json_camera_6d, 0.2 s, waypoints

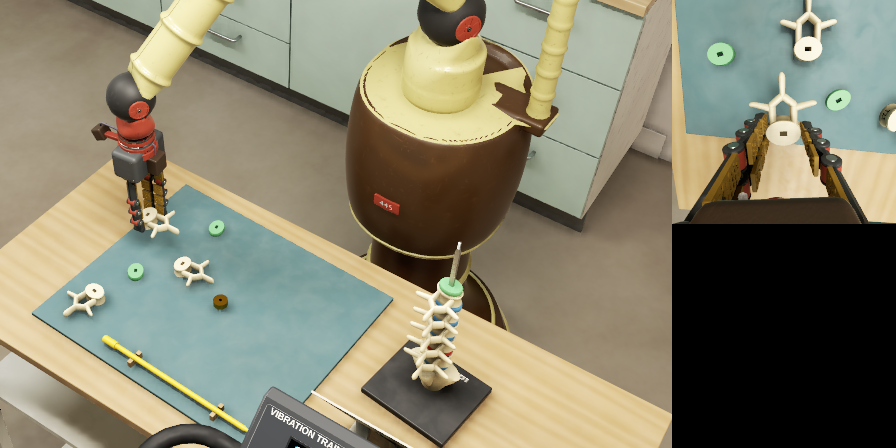R -352 -20 1860, -4 69 72, -44 64 -63, 40. Base. Camera 1417, 5 -70 -72
{"arm": {"position": [-0.352, -0.020, 1.860], "rotation": [0.897, 0.345, -0.278, -0.441, 0.635, -0.634], "gripper": 0.040}, "base": [0.000, 0.000, 0.000]}

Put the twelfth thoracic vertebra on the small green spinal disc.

{"arm": {"position": [-0.351, -0.020, 1.859], "rotation": [0.894, 0.349, -0.280, -0.445, 0.631, -0.635], "gripper": 0.035}, "base": [0.000, 0.000, 0.000]}
